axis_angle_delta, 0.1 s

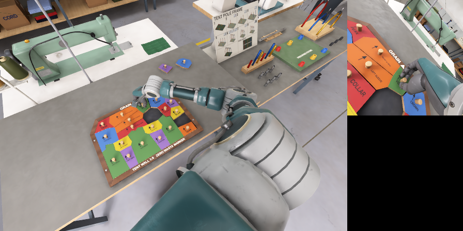R 549 -256 32, -1 1 -100, 99 12 -1, 11, tips 14 33 125, 24 60 125, 6 59 125, -10 43 56, -22 42 51. Base. Head -44 59. Camera 101 -52 696, 36 -35 -86, -70 -72 0

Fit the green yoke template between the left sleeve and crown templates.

position: 0.1 -0.1 2.4; rotation: -0.21 -0.91 -0.35 0.1; gripper: 2.4; thumb: 0.1 -0.6 -0.1; index: 0.0 0.5 0.0; middle: 0.0 0.8 0.0; ring: 0.0 -0.3 0.5; little: 0.0 -0.2 0.5
base: 0.0 0.0 0.0
